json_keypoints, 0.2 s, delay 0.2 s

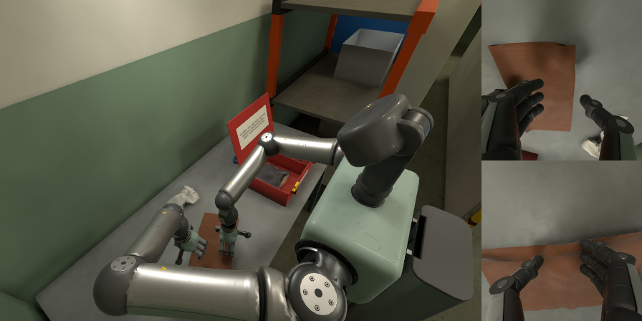R 434 53 31, 2 2 -100, -44 90 1, 58, tips 0 -39 145, 23 37 146, 0 37 147, -23 37 147. L 517 189 105, 1 -12 -99, 92 38 -3, 58, tips 0 38 145, 23 -37 147, 0 -37 147, -23 -37 146. Base. Camera 100 414 1016, 43 -59 -69, -81 -58 -1
{"right": {"points": [431.7, 50.6, 151.1, 451.1, 18.5, 30.6, 416.5, 88.2, 31.6], "thumb": [0.0, -38.8, 144.9], "index": [23.0, 36.8, 146.3], "middle": [0.0, 36.7, 146.7], "ring": [-23.0, 36.8, 146.6]}, "left": {"points": [515.0, 203.8, 223.7, 552.6, 203.9, 103.3, 480.9, 174.3, 105.9], "thumb": [0.0, 38.5, 144.9], "index": [23.0, -36.9, 146.7], "middle": [0.0, -36.9, 146.5], "ring": [-23.0, -36.8, 146.5]}, "base": [0.0, 0.0, 0.000]}

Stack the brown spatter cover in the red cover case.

{"right": {"points": [431.1, 50.4, 151.2, 450.6, 18.0, 30.7, 415.8, 88.3, 31.8], "thumb": [0.0, -39.3, 144.9], "index": [23.0, 37.1, 146.3], "middle": [0.0, 37.1, 146.7], "ring": [-23.0, 37.1, 146.7]}, "left": {"points": [529.4, 179.3, 224.4, 568.1, 174.2, 104.4, 490.1, 166.3, 105.2], "thumb": [0.0, 38.8, 144.9], "index": [23.0, -37.2, 146.8], "middle": [0.0, -36.6, 146.6], "ring": [-23.0, -37.3, 146.5]}}
